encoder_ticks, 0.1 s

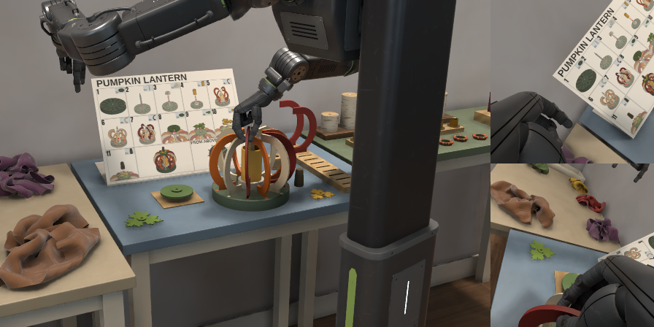R joints 36 31 -88 124 14 -63 57, 297 47 988, -12 13 -98, 74 67 -1, 2, tips 12 30 104, 20 44 105, 6 45 105, -8 36 47, -18 35 43. L joints 43 57 -40 85 79 -60 -21, 574 334 1110, 0 0 -100, -82 57 0, 45, tips 13 0 104, 13 -79 105, 6 -37 62, -8 -34 55, -18 -32 50. Torso joints 930. Base. Camera -823 1020 1472, 71 -61 -35, -65 -76 1
2462,2401,1049,3456,2211,1335,2692,2,12,30,104,20,44,105,6,45,105,-8,36,47,-18,35,43,2541,2696,1589,3020,2942,1361,1808,45,13,0,104,13,-79,105,6,-37,62,-8,-34,55,-18,-32,50,930,0,0,2048

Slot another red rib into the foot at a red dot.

2461,2403,1048,3453,2209,1340,2691,0,14,40,101,19,40,103,5,40,103,-8,36,47,-18,35,43,2542,2696,1589,3020,2942,1362,1808,46,13,0,104,13,-79,105,6,-37,63,-8,-34,55,-17,-32,49,930,0,0,2048
